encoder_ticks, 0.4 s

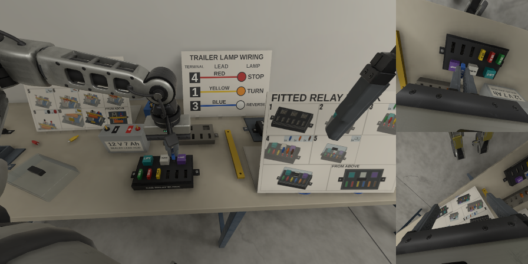R joints 137 44 -98 116 -49 97 -107, 308 -147 326, 0 0 -100, 0 100 0, 110. L joints 108 54 -113 124 -86 77 -89, 358 198 105, 0 0 -100, -39 92 0, 7. Torso joints 429. Base. Camera 118 29 448, 69 25 -68, 35 -94 0
3603,2547,928,3373,1487,3151,827,110,3281,2658,761,3462,1074,2926,1032,7,429,0,0,2048

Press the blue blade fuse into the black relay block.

3603,2547,928,3374,1486,3150,827,110,3246,2708,730,3554,998,2905,1088,0,430,0,0,2048
